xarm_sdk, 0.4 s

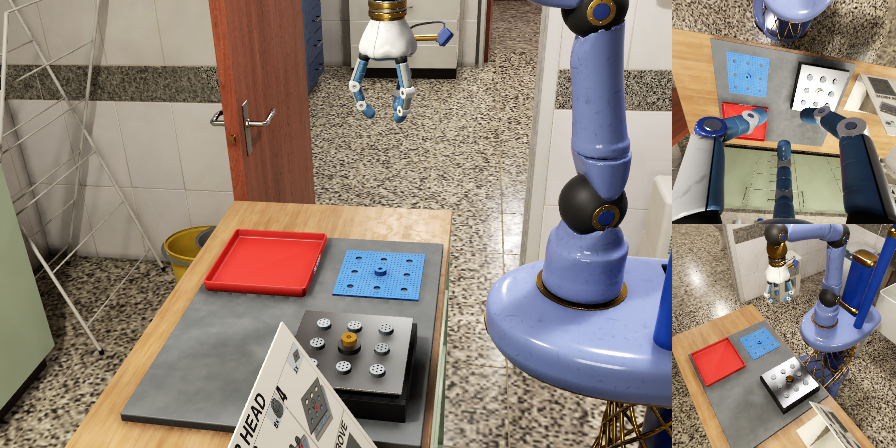R 408 30 443, -1 2 -100, 38 93 2, 44, tips 0 -30 146, 26 15 147, -26 15 147. Base. Camera 287 1148 841, 17 -86 -48, -98 -17 -5
arm.set_servo_cartesian([407.6, 29.8, 443.4, 179.1, -0.7, 157.8])
arm.set_gripper_position(263)
arm.move_thumb(0.0, -30.1, 146.4)
arm.move_index(25.7, 14.9, 146.9)
arm.move_middle(-25.9, 15.2, 146.8)
base.move(0.0, 0.0, 0.0)

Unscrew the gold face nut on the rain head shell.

arm.set_servo_cartesian([436.2, 65.2, 393.7, 179.1, -2.4, 126.9])
arm.set_gripper_position(264)
arm.move_thumb(0.0, -30.3, 146.6)
arm.move_index(26.2, 15.4, 146.9)
arm.move_middle(-26.2, 15.4, 146.9)
base.move(0.3, 0.1, 0.0)
